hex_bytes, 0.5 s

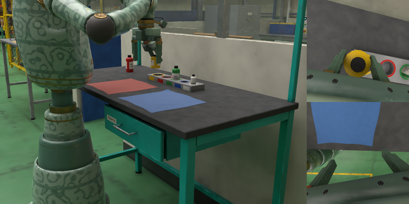R -26 183 1314, 1 100 0, 76 -1 -65, 110. L 22 266 1915, 38 88 27, 56 1 -83, 56. Base. Camera 1242, 0 26 96, 100 0 0

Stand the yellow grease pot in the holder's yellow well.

80080080080080080000070699E90E7F28168288CA800800800
